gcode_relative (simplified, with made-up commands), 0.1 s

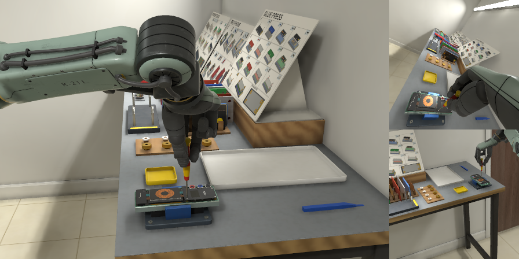R 570 -227 136, 10 12 -99, 73 66 15, 1, tips 22 45 148, 31 67 150, 8 63 149, -14 51 70. Base. Camera 245 -787 425, 49 80 -35, 85 -52 0

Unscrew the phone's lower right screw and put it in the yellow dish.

G91 G1 X0.5 Y-0.5 Z0.0 A0.1 B0.0 C6.8 S0.0
